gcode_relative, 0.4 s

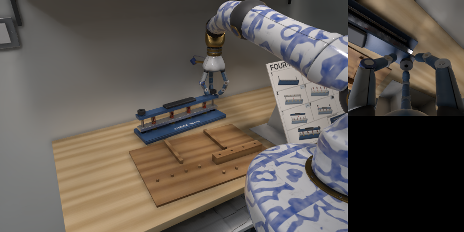R 687 -129 110, 0 1 -100, 8 -100 -1, 47, tips 0 -31 147, 27 16 146, -27 16 146. Base. Camera -121 462 488, 80 -40 -44, -46 -89 -4

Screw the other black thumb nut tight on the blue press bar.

G91 G1 X0.2 Y-2.6 Z2.5 A-0.5 B0.1 C10.5 S46.1
